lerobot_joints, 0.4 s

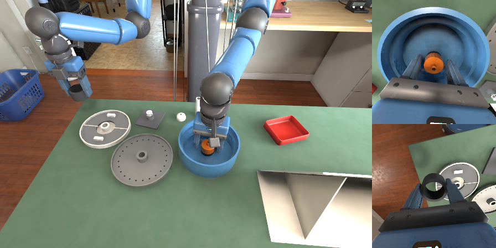R joints 35 8 104 0 -113 -35, 405 -442 119, 0 0 -100, 0 100 0, 58. L joints -23 27 62 0 -89 -168, 555 13 37, 0 0 -100, -19 -98 0, 60. Torso joints 764. Base. Camera 915 -42 524, -68 -3 -73, -5 100 1
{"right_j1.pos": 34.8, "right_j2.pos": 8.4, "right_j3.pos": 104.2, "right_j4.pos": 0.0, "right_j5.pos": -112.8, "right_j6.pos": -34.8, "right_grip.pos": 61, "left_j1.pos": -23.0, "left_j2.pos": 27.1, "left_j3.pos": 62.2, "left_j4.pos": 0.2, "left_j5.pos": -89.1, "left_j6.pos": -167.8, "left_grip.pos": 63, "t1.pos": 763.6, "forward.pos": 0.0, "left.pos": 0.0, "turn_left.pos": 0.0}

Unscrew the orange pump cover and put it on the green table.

{"right_j1.pos": 34.8, "right_j2.pos": 8.3, "right_j3.pos": 104.3, "right_j4.pos": 0.1, "right_j5.pos": -112.8, "right_j6.pos": -34.8, "right_grip.pos": 53, "left_j1.pos": -23.0, "left_j2.pos": 26.9, "left_j3.pos": 62.8, "left_j4.pos": 0.2, "left_j5.pos": -89.4, "left_j6.pos": -167.9, "left_grip.pos": 35, "t1.pos": 763.7, "forward.pos": 0.0, "left.pos": 0.0, "turn_left.pos": 0.0}
